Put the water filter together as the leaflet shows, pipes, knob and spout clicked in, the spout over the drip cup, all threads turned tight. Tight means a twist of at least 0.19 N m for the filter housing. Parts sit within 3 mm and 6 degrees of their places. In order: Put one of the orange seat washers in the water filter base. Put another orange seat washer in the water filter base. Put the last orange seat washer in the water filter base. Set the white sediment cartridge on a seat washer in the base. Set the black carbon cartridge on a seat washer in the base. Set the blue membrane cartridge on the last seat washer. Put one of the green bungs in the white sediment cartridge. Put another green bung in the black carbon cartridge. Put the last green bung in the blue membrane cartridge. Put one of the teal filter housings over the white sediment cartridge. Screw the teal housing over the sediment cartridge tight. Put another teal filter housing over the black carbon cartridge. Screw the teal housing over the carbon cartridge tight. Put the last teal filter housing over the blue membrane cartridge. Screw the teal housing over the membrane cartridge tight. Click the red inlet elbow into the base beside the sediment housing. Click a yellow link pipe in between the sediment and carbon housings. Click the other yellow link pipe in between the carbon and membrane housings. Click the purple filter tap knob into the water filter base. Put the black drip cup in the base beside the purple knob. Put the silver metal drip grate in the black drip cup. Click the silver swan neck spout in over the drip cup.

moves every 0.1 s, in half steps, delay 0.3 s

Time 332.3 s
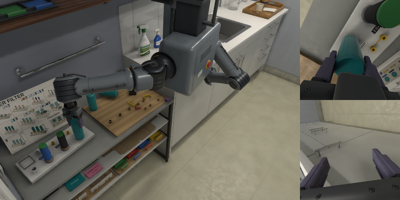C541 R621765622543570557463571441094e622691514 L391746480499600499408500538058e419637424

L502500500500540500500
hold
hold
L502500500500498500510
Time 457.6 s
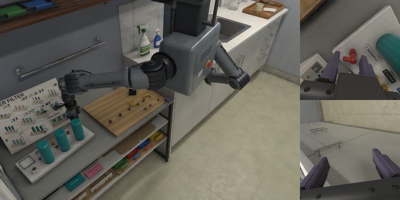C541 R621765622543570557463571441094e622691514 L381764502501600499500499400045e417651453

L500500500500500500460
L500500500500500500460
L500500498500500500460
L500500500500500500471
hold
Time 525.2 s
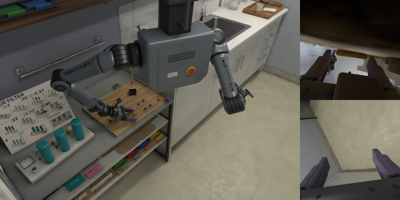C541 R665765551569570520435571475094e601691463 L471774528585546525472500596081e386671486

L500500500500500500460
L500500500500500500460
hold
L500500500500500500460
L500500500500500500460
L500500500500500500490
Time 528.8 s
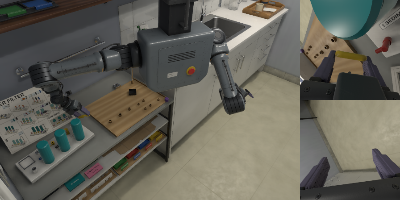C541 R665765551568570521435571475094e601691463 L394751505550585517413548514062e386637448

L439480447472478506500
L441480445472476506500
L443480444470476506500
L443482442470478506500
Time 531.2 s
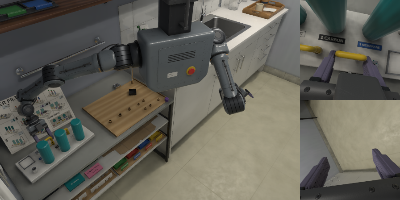C541 R665765551569570520435571474094e601691463 L349764463538587468436500423062e382659478

hold
hold
L500506500
L500514500
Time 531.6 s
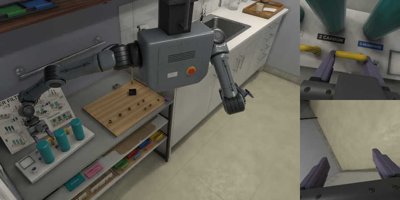C541 R665765551569570520435571474094e601691463 L349766463539586468436500423062e382661481

hold
hold
hold
L500508500
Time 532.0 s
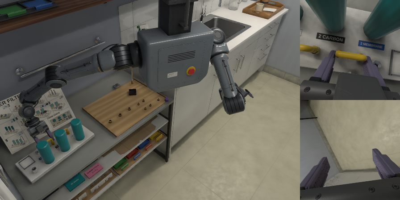C541 R665765551569570520435571474094e601691463 L349768463539586468436500423062e383662482

L502514500
L504520502
L504526502
L506528502
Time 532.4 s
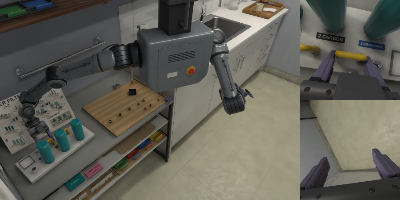C541 R665765551568570520435571475094e601691463 L349768463539586468436500423062e383663482

L504526502
hold
hold
L502516502
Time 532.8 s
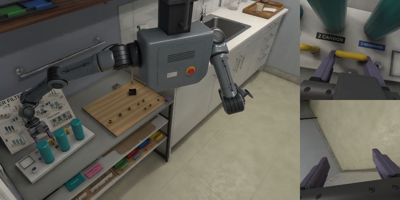C541 R664765551568570520435571475094e601691463 L349768463540585467437500423062e384665484

L502508502
L500500500
L498494500
L498492500
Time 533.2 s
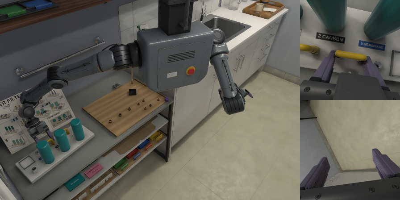C541 R664765551568570521435571474094e601691463 L349768463540586467437500423062e383665484

hold
hold
L498494500
L498498500500500498518
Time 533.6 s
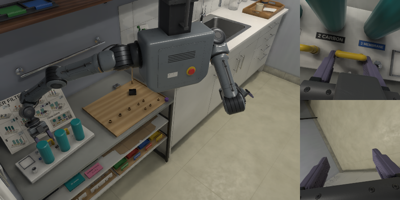C541 R665765551569570521435571474094e601691463 L349768463539587468436500423062e383663482

hold
hold
hold
hold
L502500502
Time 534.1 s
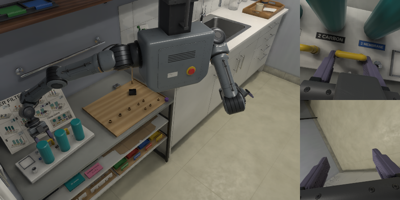C541 R665765551569570520435571475094e601691463 L349768463539586468436500423062e383664482

hold
hold
hold
L500474500500502502500
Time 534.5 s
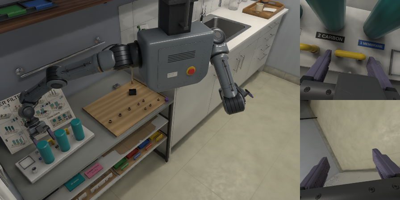C541 R665765551568570520435571475094e601691463 L349768463539586468436500423080e383664483

L502444504502504502497
L513426513504508502500
L537428531508512499500
L561456553510516499500
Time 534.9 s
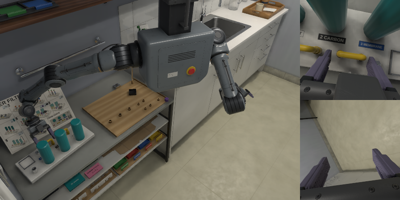C541 R665765551569570521435571475094e601691463 L349764463538587468435500424080e382661480

L576488566512518501500
L580504574512518501493
L580508574512518501489
L580510572512518499500
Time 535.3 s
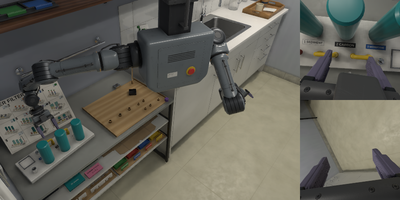C541 R665765550568570520435571474094e601691463 L358752472534589469428503431077e381644463

L580510570512518499496
L580510572512518501500
L580510574512518501496
L580510572512518501500
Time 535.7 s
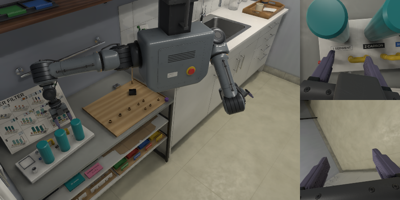C541 R665765551569570520435571475094e601691463 L376753487529592473419508442062e383641458

L580510572512518501497
L580508570512518501500
L580508570514518501497
L582508566512518503500e492516549
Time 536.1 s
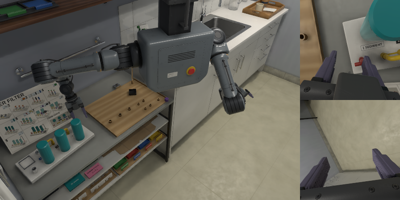C541 R665765551569570520435571475094e601691463 L391755501524594477412511453058e382643462

L585510563512518503497
L586508565512520501500
L589508559512520501500
L591508557512518501500
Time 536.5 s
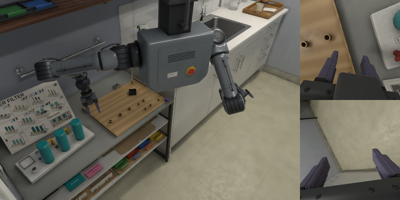C541 R665765550569570520435571474094e601691463 L411757518519597484406513469049e380647471

L591508553512518501500
L593508553512518503500
L594508550512518503497e521536587
L596508546512518501500e527534588
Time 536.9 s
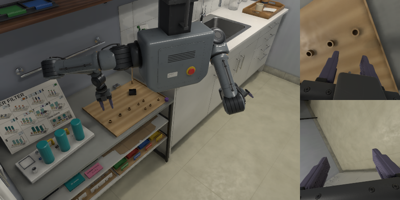C541 R665765551569570520435571475094e601691463 L429759529516598489403514483049e380653486

L596508542512520501500e535536587
L598508540512520501500
L600506540512518503500
L600506540512518503500
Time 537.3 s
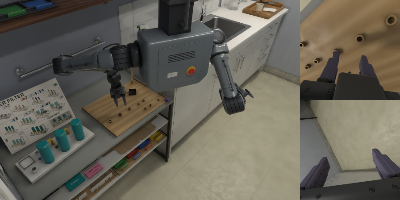C541 R665765551569570520435571475094e601691463 L452761541513599497401513500046e385662504

L600508540512518501500
L600508540512518501500
L599506538512518503500
L601506538512518503500e584520573
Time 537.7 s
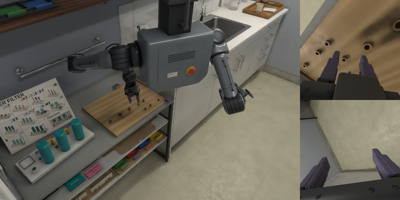C541 R665765551569570520435571475094e601691463 L474763550512599504402511515046e397670524

L601508538512518501500
L600506540512520501500
L597506538512520503500
L597506538512518503500
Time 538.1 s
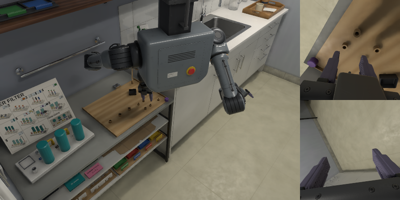C541 R665765551569570520435571475094e601691463 L497764559511599512405507530046e415677540

L595506536512516501500
L579504532510514501500
L556504522506512502500
L529502512504506500500
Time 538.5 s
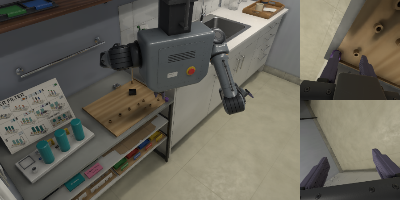C541 R665765551569570520435571475094e601691463 L518766567512598519410503544046e435680551

L508500503
hold
hold
L498524500
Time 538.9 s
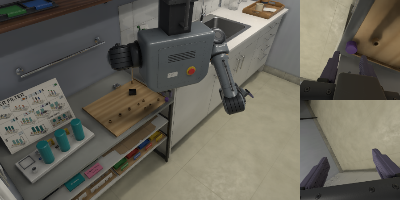C541 R665765551569570520435571475094e601691463 L529767571513597522413500550046e448681554

L498548500
L498548498
L500534500
L500520502
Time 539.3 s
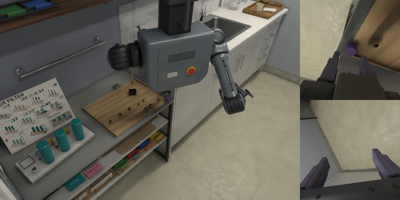C541 R665765551569570521435571475094e601691463 L528770571513597522413500549046e447682554

hold
hold
L500500500500500500460
L500500500500500500460
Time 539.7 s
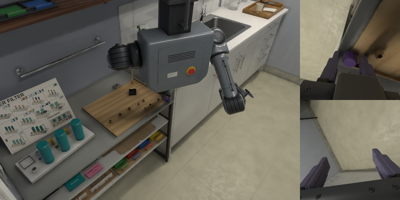C541 R665765551569570520435571475094e601691463 L528777571513597522413500550046e448685552

L500500500500500500460
hold
L498500500500500500468
hold
L500500500
hold
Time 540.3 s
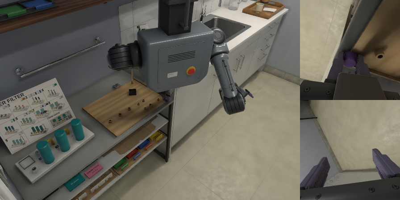C541 R665765551569570520435571474094e601691463 L529777571513597522413500550029e448685552

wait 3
L496472496500498500500
L487448491498494498500
L462450477494484495500
L436466459489472491500
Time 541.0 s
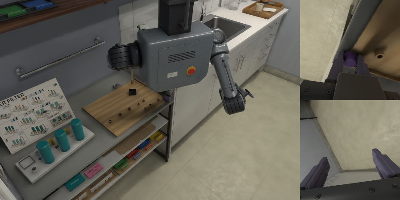C541 R665765551569570520435571475094e601691463 L528777571513597522413500550029e448685552

L424474450489466489500
L424478450487466489500
L426480450487466491500
L426480452487466491500
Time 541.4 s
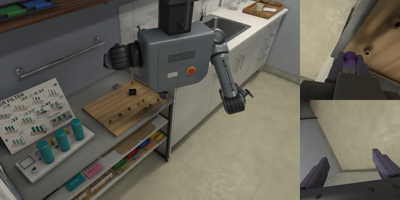C541 R665765551569570521435571475094e601691463 L521767566514597520408506538029e437683550

L426480452487466489500
L426480450487466489500
L426480450489466489500e420472426
L426478452489466489500e419466416
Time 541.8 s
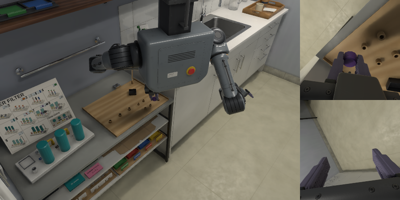C541 R665765551568570521435571475094e601691463 L504762555517597515402515512029e418682539

L426478454487466491500
L426480452485466493500
L426480452486466495500
L424480450486468497500
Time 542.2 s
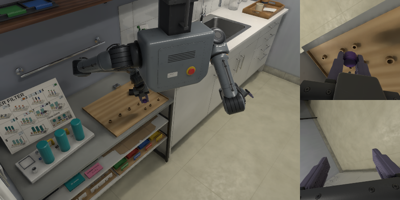C541 R665765551568570521435571475094e601691463 L487757545522597512404524484029e399676523

L424480450484466499500
L424478452484466499500
L426478452484466497500
L424480450484466497500
